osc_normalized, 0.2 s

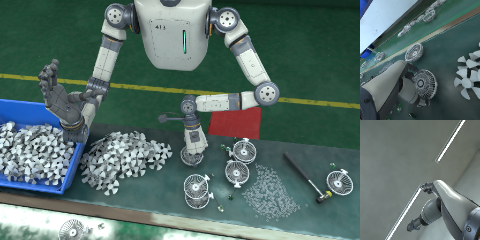R 440 -155 535, -14 74 65, 0 -66 75, 96, tips 15 -12 123, 21 106 124, 4 106 126, -12 107 122, -28 104 102. L 385 104 42, 0 -1 -100, -94 -35 1, 56, tips 14 1 124, 15 -94 125, 6 -45 62, -10 -43 56, -22 -42 51. Camera 797 164 1006, -50 -12 -86, -14 99 -5

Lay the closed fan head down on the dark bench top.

[0.000, 0.000, 0.000, 0.000, 0.000, 0.000, -1.00, 0.000, 0.000, 0.000, 0.000, 0.000, 0.000, 0.000, 0.000, 0.000, 0.000, 0.000, 0.000, 0.000, 0.000, 0.000, 0.001, -0.002, -0.015, 0.000, 0.000, 0.000, 0.15, 0.000, 0.000, 0.000, 0.000, 0.000, 0.000, 0.000, 0.000, 0.000, 0.000, 0.000, 0.000, 0.000, 0.000, 0.000]
